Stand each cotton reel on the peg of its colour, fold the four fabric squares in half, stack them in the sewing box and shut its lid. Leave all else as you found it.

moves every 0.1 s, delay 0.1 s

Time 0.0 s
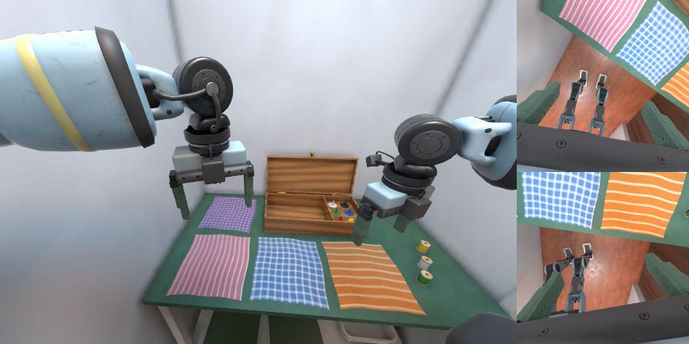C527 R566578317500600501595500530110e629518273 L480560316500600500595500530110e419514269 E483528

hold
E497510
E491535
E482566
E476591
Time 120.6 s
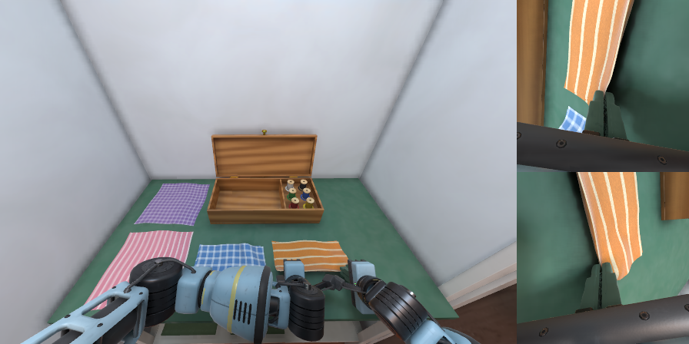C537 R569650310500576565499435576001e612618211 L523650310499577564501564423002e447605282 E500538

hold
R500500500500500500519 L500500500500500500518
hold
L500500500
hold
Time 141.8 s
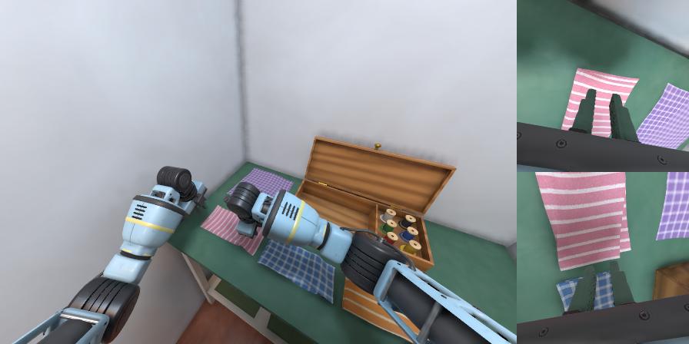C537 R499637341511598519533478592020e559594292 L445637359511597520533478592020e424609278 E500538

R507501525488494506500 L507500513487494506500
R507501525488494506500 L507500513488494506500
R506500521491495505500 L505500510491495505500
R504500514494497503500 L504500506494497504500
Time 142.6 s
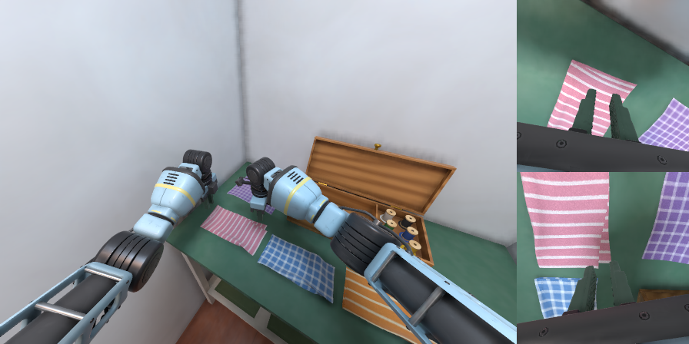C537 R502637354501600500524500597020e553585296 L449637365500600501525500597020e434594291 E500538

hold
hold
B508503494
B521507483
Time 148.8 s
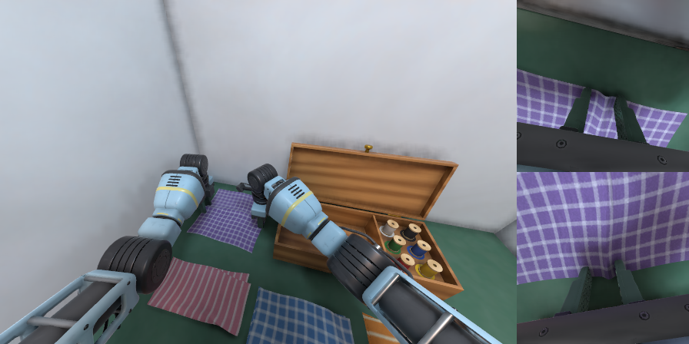C537 R503639348500600500525500597028e550592287 L445640365500600500525500597030e441591288 E500538

R501503500500500500495
L500503500499500500496
hold
hold
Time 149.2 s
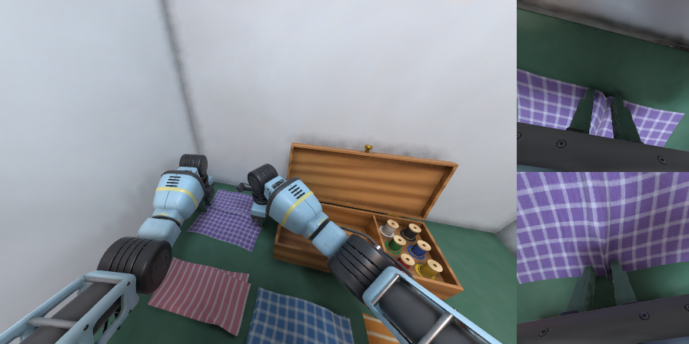C537 R503639348500600501525500597023e551592287 L445640365500600500525500597023e441591288 E500538

hold
L499503499
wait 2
R501503501500501499493 L500503499499500500493
hold
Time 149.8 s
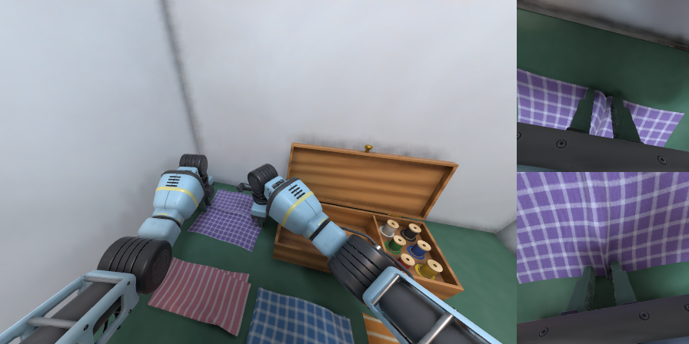C537 R503639348500600501525500597023e551592287 L445640365500600500525500597023e441591288 E500538

L500503500500500500493
R501503501500500500500
L499503499499500500497
R501503500500500500493
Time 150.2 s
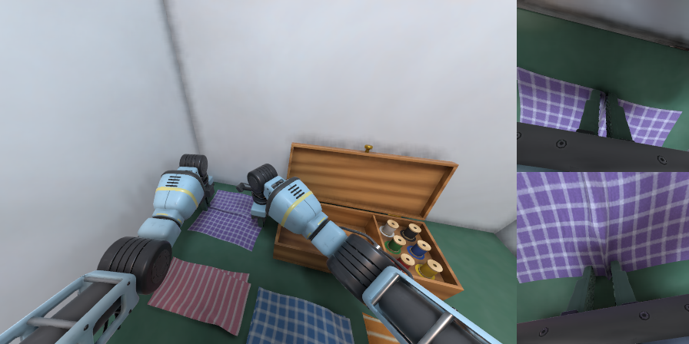C537 R503639348500600500525500597017e550592287 L445640365500600500525500597010e441591288 E500538

L499503499499500501497
R500503500499500500497
L499503499500500500500
R500503499500500499497
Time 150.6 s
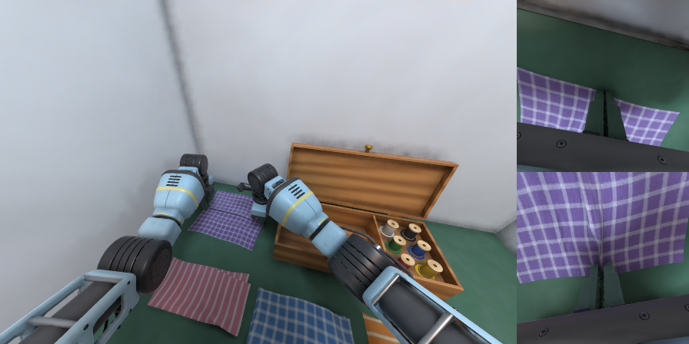C537 R503639349500600500525500597005e550592287 L445640365500600500525500597002e441591288 E500538

hold
hold
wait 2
R501497500500500500500 L500497500500500500500
R501490501502500500500 L501490501502500499500
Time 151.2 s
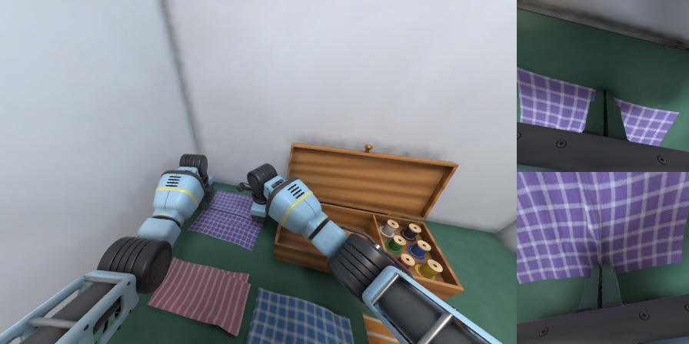C537 R503639349500600501525499597002e551592287 L445640365500600500525500597002e441591288 E500538

R502482504504500499500 L502482504504500499500
R503479506505500498500 L502478505505500499500
R503479510507500498500 L503477508506500498500
R503480512507500498500 L503479511507500498500
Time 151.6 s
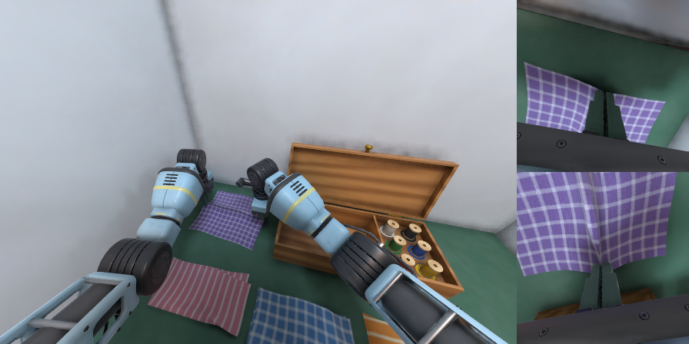C537 R504633350502600506525494597002e552591288 L446633366501600506525494597002e441592287 E500538

R504480514507500498500 L504480514508500498500
R504480515508500498500 L504480515508500498500
R504482516508500498500 L504481516508500498500
R505483517508500498500 L505482517508500498500
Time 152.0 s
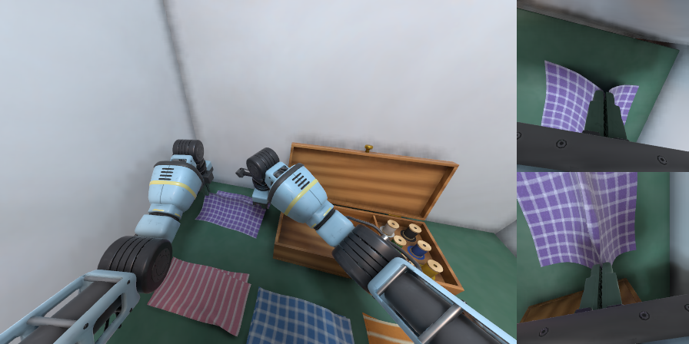C537 R506622357505598519524480595002e553586291 L448623373504598518525481595002e441590289 E500538

R505483518508500498500 L505483518508500498500
R505483518507500498500 L505482518508500498500
R505484518507500498500 L505484518507500498500
R504485518507500499500 L505484519507500498500
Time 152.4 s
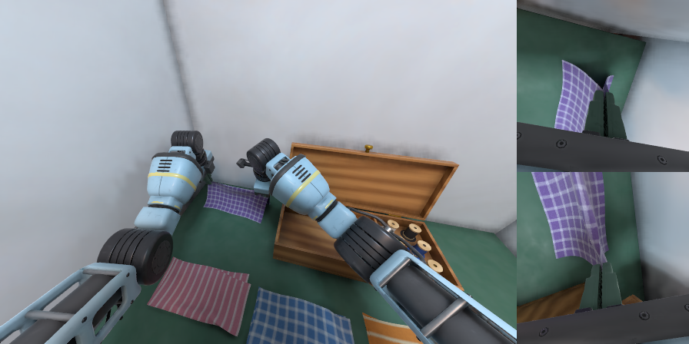C537 R508615365508595530524469592002e554582293 L450615380507595530524469592002e442585291 E500538

R505486520506500499500 L505486520507500498500
R505487519506500498500 L505486520506500498500
R504490515505500498500 L504489515505500499500
R502494510503500499500 L503494510503500499500
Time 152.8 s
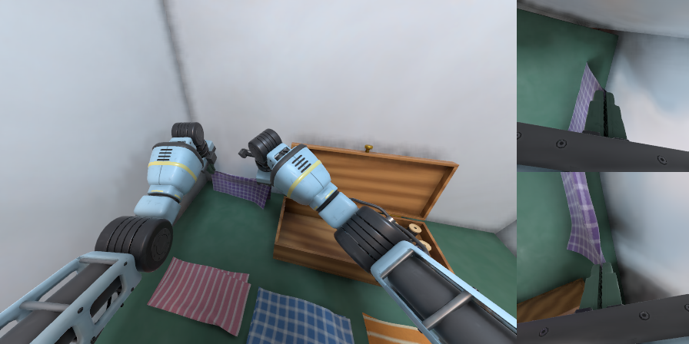C537 R510609372510592537523461589002e553578294 L452609388510592538523461589002e443579293 E500538

R501497505502500500500 L502498505
L500498502501500500500
L500500500
hold
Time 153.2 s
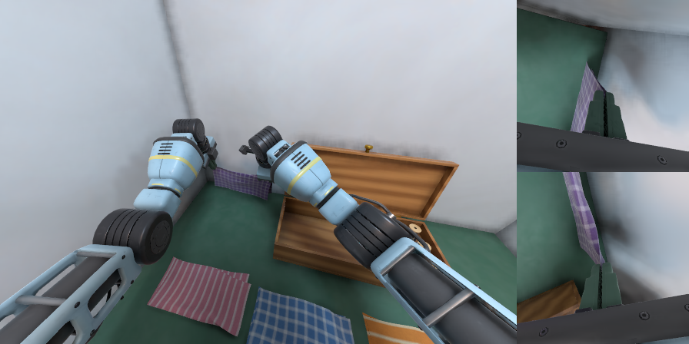C537 R511608375510591541523458588002e553577295 L453608391510591540523458588002e443577294 E500538

hold
hold
hold
hold
